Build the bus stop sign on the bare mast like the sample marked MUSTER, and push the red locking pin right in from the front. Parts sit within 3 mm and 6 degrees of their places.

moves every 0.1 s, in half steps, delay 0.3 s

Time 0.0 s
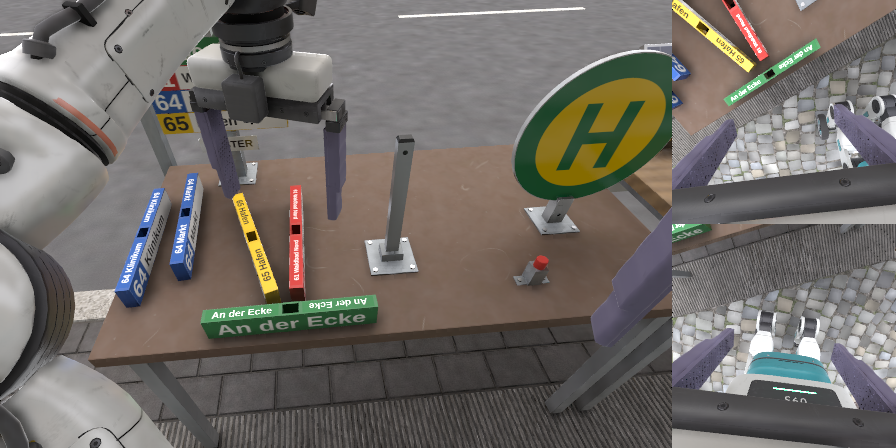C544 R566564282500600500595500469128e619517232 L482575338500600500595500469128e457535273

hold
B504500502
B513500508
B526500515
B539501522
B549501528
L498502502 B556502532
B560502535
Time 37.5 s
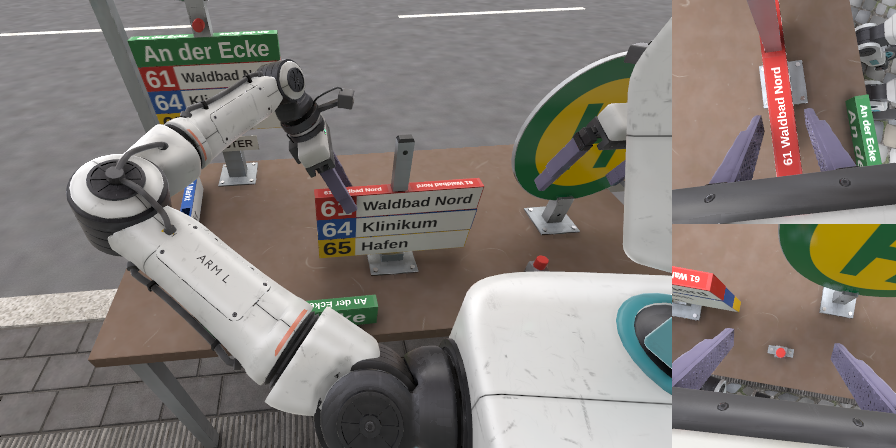C544 R606603382492594534599503513128e670535313 L505620392541591504509500400054e445561322

L426512455500500490500
L432538445500500490500
L443552440500500492500
L449560436500502494500
L455560436500502494500
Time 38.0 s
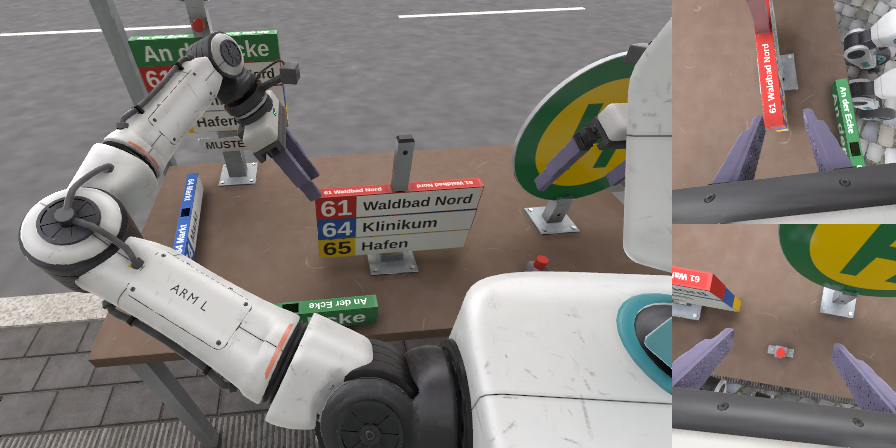C544 R606603382492594534599503513128e670535313 L489607387547588505510500400051e437566311

L457564434500500496500
L461564432500500498500
L465564432498500498500
L467564437498500498500e507564438
L470558445e510552444
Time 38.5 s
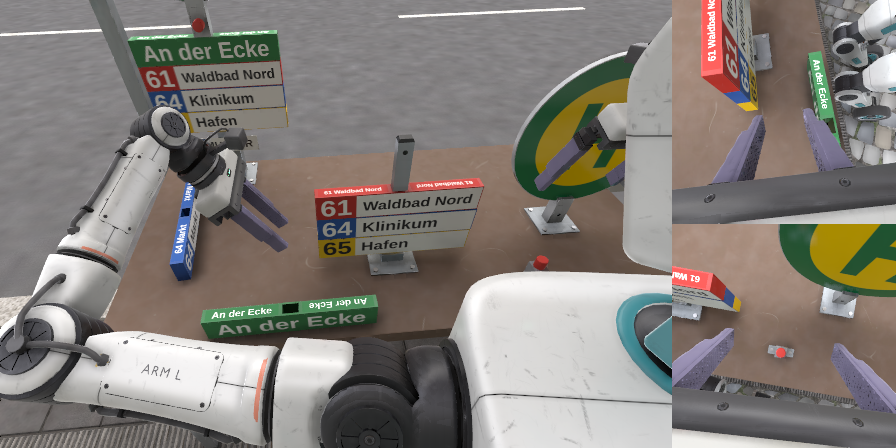C544 R606603382492594534599504513128e670535313 L472624368554584506510501400051e429588292

L474552453
L481544465
L487534475
L493518488500500498500
hold
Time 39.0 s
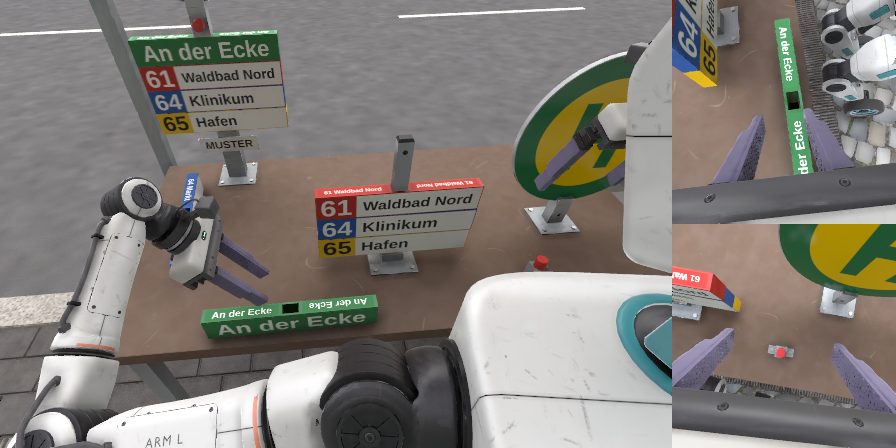C544 R606603382492594534599503513128e670535313 L464640351555583506510501401051e431606275

hold
hold
hold
L502520500498500502500
L502538500
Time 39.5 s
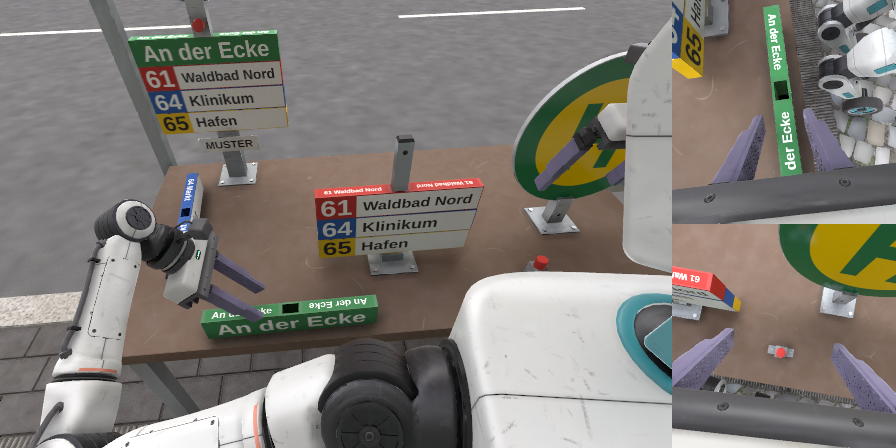C544 R606603382492594534599503513128e670535313 L462645348556583506510501401051e433610272

L502550500
L500556502
L500552502500502500500e500498496
L500542500
L500530500
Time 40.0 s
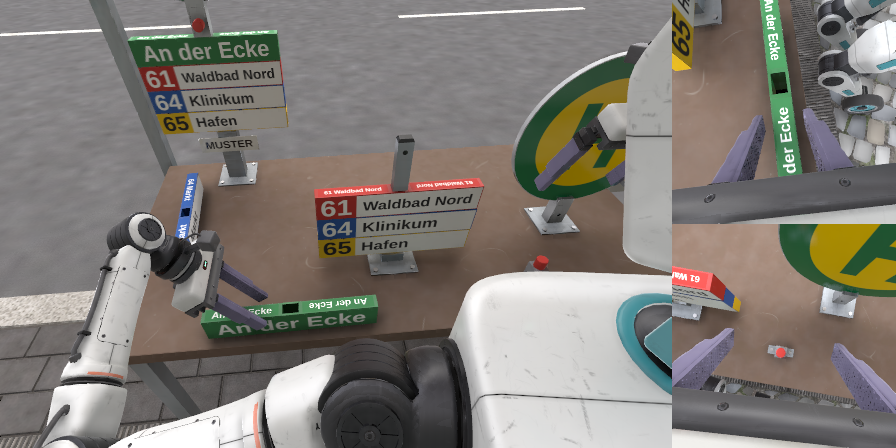C544 R606603382492594535599503513128e670535313 L462654348555583505510500400051e433611271

L498520500
L498510500
L500504500
hold
L502500500500500500460
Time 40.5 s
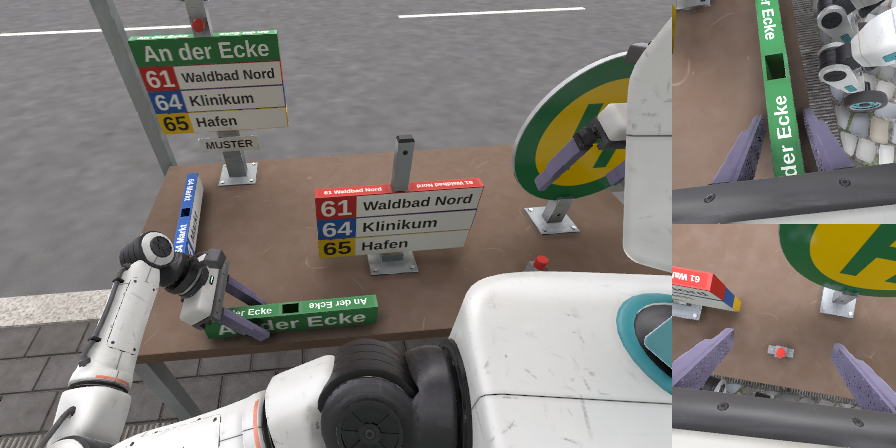C544 R606603382492594535599503513128e670535313 L462663348555583505509500400051e434611271

L500500500500500500460
L500500500500500500460
hold
L500498500500500500460
hold
hold
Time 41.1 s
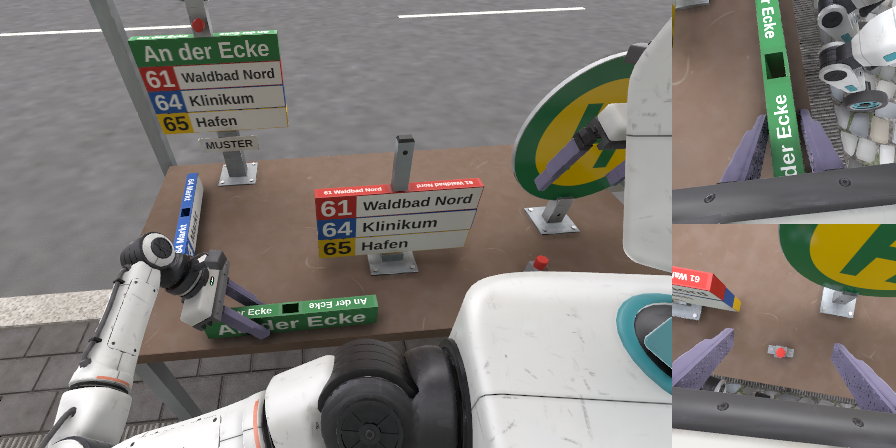C544 R606603382492594534599503513128e670535313 L462663348555583505509500400031e434611270

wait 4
L500482500
L502460500
L508438504
L516422509
L525412517
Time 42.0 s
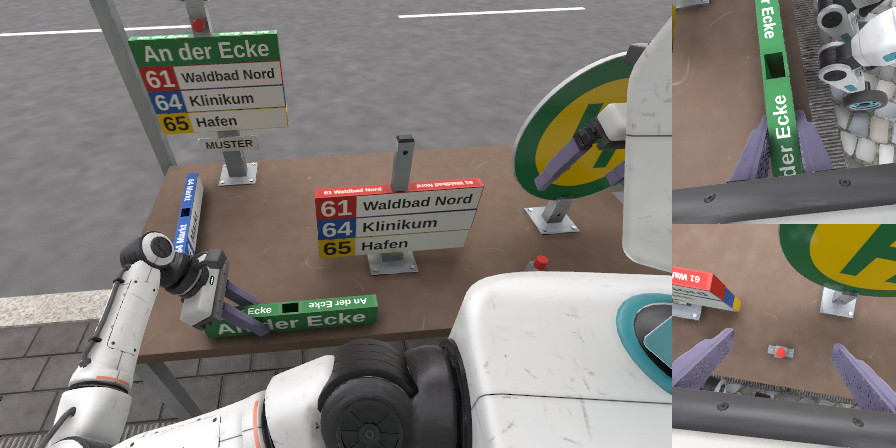C544 R606603383492594534599503513128e670535313 L462662348555583505509500400029e434611270

L535408524e486464537
L543408528e484450539
L547412530
L551414532
L551414536
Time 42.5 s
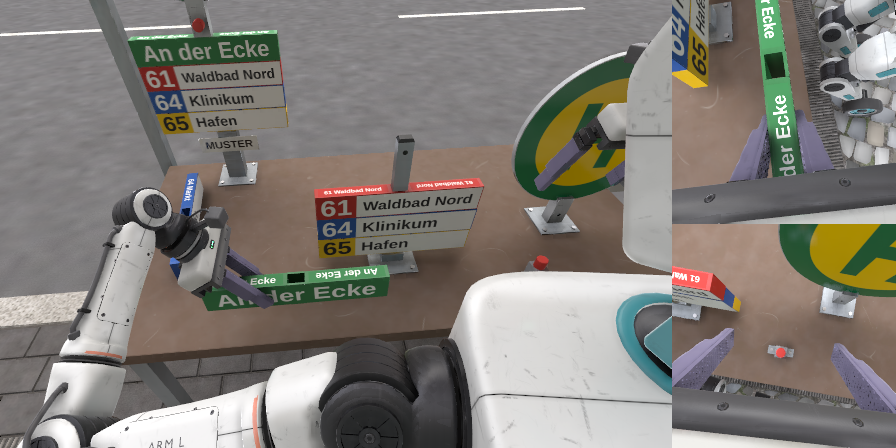C544 R606603382492594534599503513128e670535313 L468641352555584505509500400029e431606277

L552418538
L554420538
L556422540
L556424542
L558424543
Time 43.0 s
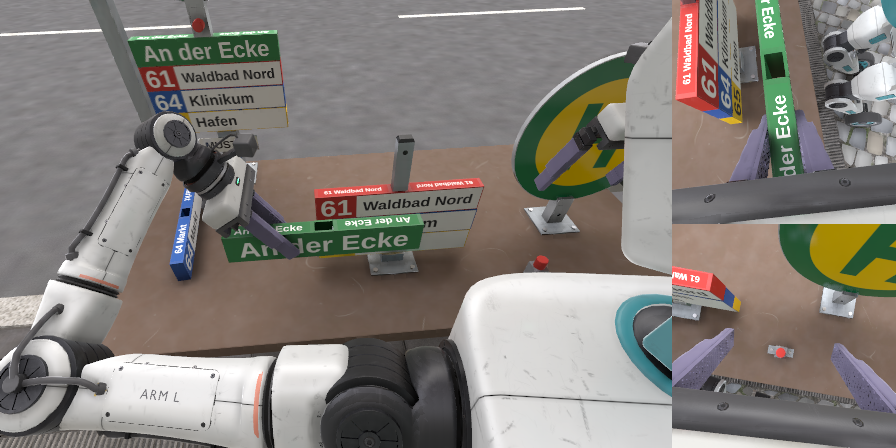C544 R606603382492594535599503513128e670535312 L481617361555584504509499400029e429589290

L558426544
L558428546
L558430548
L556434550
L554442552e550452556
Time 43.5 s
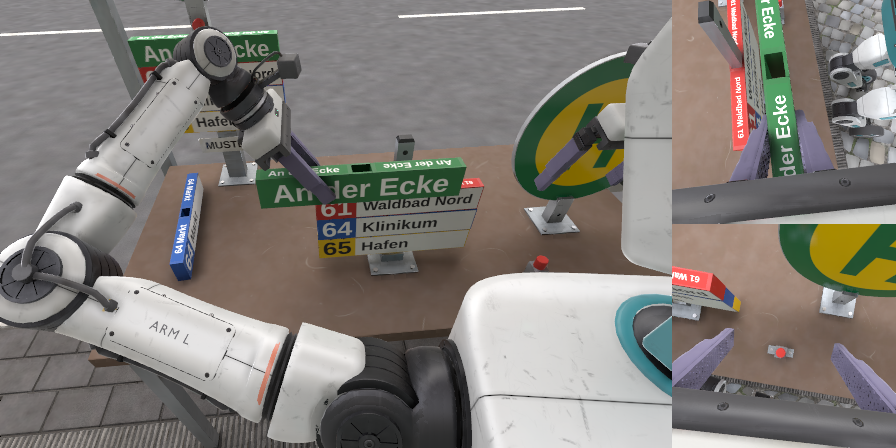C544 R606603382493594535599503513128e670535312 L497596373555584504509499400029e435568305

L546456552
L536472548
L524488537
L515500529
L507502516
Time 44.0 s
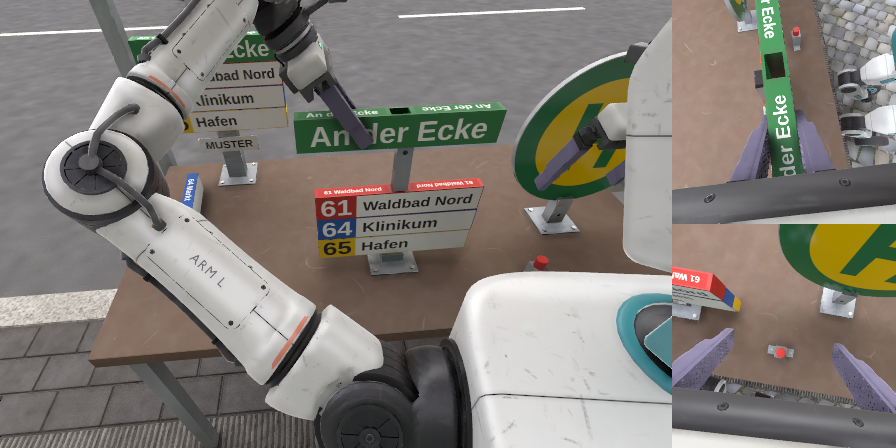C544 R606603383492594535599503513128e670535313 L512580387555584504509499400029e448552320

hold
hold
hold
hold
L500498500500500498500
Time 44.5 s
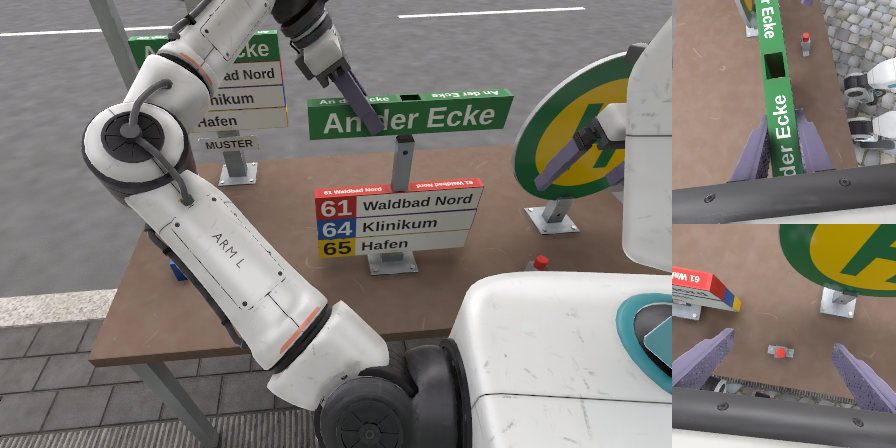C544 R606603383492594534599503513128e670535313 L516579394555584505509500400029e454549325

L500504500
L500516498
L500522498
L500520500
L500522500
L500530500
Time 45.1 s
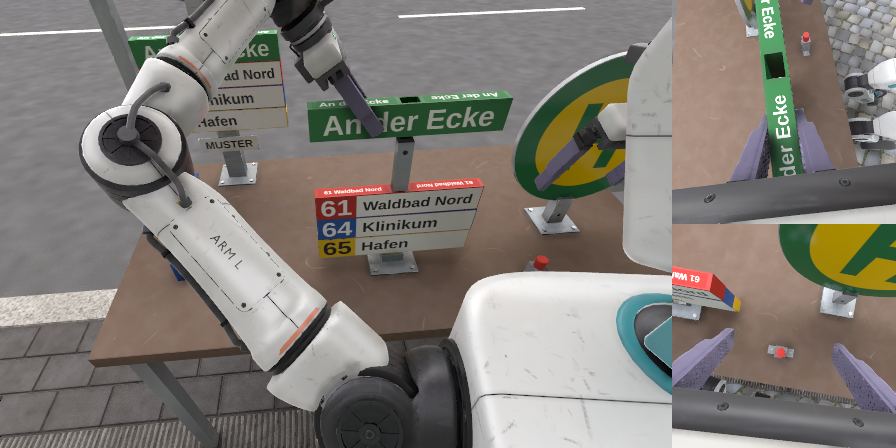C544 R606603382492594534599503513128e670535313 L516580393555583505509500400029e453550325

L498542500
L498556500
L500566500
L498570500
L498564500
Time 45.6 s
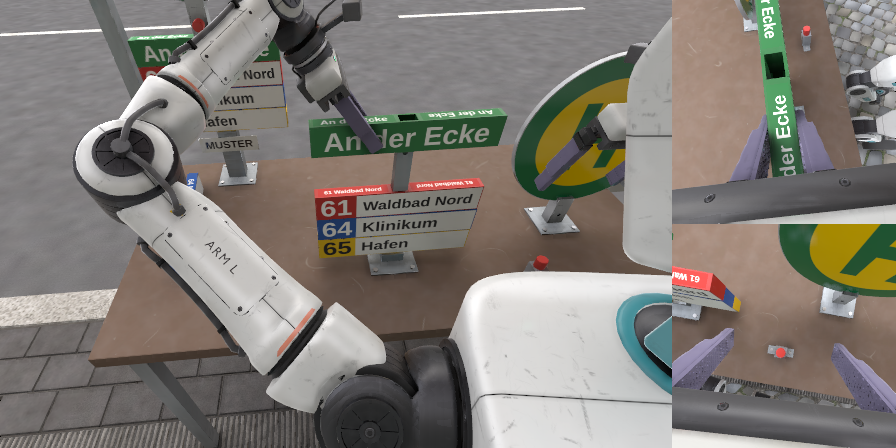C544 R606603382492594534599503513128e670535313 L516589393555583505509500400029e450554324

L500554500
L498540500
L498526500
L500516498502500500525
hold
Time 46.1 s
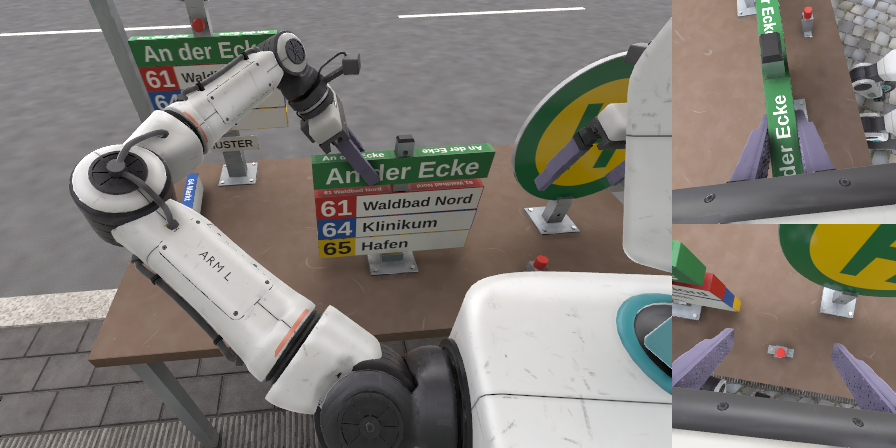C544 R606603382492594534599503513128e670535313 L516607393555583505509500400029e446560323

L500502500
hold
L500500500
hold
hold
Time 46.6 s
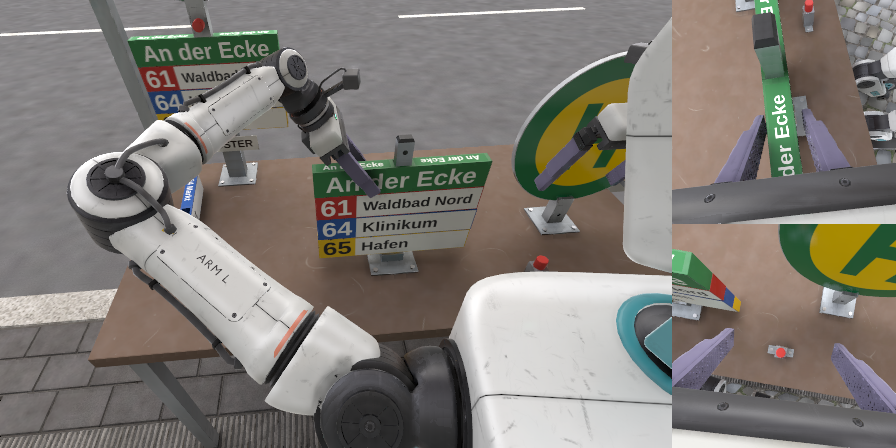C544 R606603382492594535599503513128e670535313 L516611393555583506509501400047e445561323

hold
L492484500
L484466499
L476450497
L474438497498500500500
L472432499498498500500
L472430499498496500500
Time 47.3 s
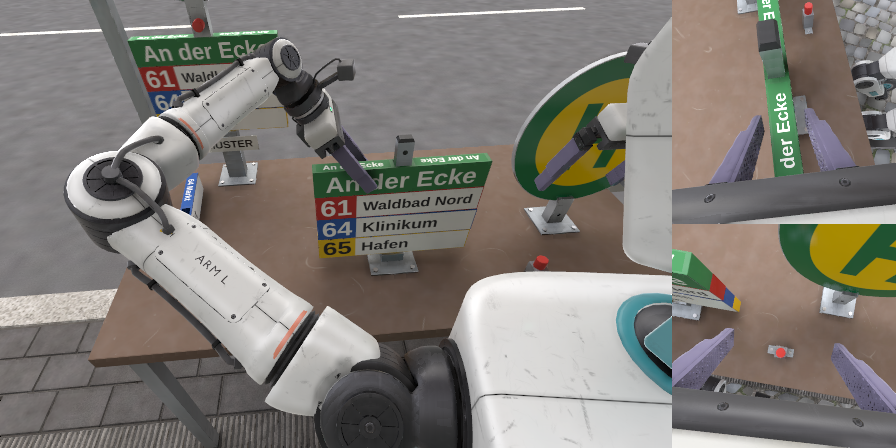C544 R606603382492594534599503513128e670535313 L514607393555583506509501400054e445561322

L470438497498496500500
L470454495498496500500
L470478495500496500500
L474500493500496500500
L484506493
